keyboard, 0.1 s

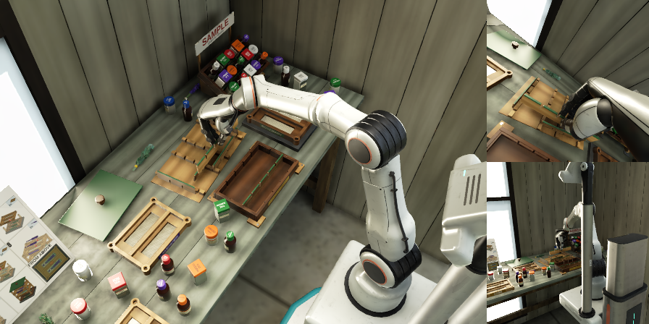R -93 1148 1005, 3 100 1, -84 2 54, 0, tips 21 55 176, 34 74 178, 9 75 177, -14 61 79, -31 59 72. Base. Camera 1288, -1 78 62, 100 1 0

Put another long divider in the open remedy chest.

> d20 s11 k1 e1 l2
